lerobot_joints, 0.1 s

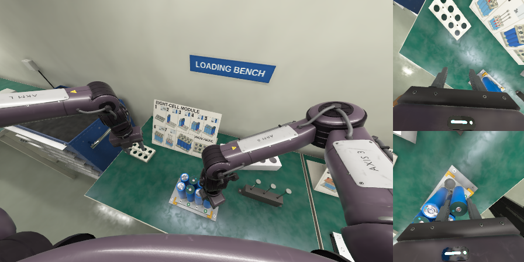R joints 89 18 -114 121 -70 -14 72, 295 -42 133, 0 0 -100, -87 -49 0, 39. L joints 120 57 -130 110 -71 10 -21, 447 298 237, 0 0 -100, 34 -94 0, 52. Torso joints 880. Base. Camera 134 6 739, 66 3 -75, 5 -100 0
{"right_j1.pos": 88.8, "right_j2.pos": 18.2, "right_j3.pos": -113.8, "right_j4.pos": 121.5, "right_j5.pos": -69.7, "right_j6.pos": -13.8, "right_j7.pos": 72.0, "right_grip.pos": 35, "left_j1.pos": 119.8, "left_j2.pos": 57.4, "left_j3.pos": -129.7, "left_j4.pos": 110.2, "left_j5.pos": -71.4, "left_j6.pos": 9.7, "left_j7.pos": -21.2, "left_grip.pos": 48, "t1.pos": 880.1, "forward.pos": 0.0, "left.pos": 0.0, "turn_left.pos": 0.0}

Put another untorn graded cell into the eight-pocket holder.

{"right_j1.pos": 88.7, "right_j2.pos": 18.3, "right_j3.pos": -113.9, "right_j4.pos": 121.3, "right_j5.pos": -69.6, "right_j6.pos": -13.8, "right_j7.pos": 71.7, "right_grip.pos": 47, "left_j1.pos": 119.9, "left_j2.pos": 57.4, "left_j3.pos": -129.7, "left_j4.pos": 110.2, "left_j5.pos": -71.4, "left_j6.pos": 9.8, "left_j7.pos": -21.2, "left_grip.pos": 48, "t1.pos": 879.9, "forward.pos": 0.1, "left.pos": 0.1, "turn_left.pos": 0.0}
